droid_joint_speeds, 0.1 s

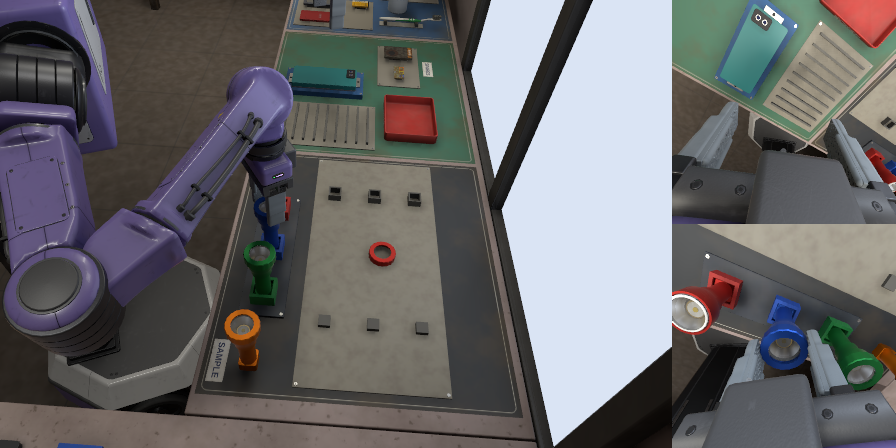R joints 162 102 20 139 41 124 172, 337 -321 123, 0 0 -100, 17 -99 0, 48. L joints 137 -3 25 70 8 -83 50, 581 82 230, 0 0 -100, 0 -100 0, 94. Torso joints 682. Base. Camera 224 -873 722, 26 60 -75, 94 -35 4

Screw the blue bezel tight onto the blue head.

[0.00, 0.01, 0.00, 0.00, -0.01, 0.01, -0.01, 0.56, 0.00, 0.00, 0.00, 0.00, 0.00, 0.00, 0.00, 0.00, 0.000, 0.000, 0.000, 0.00]
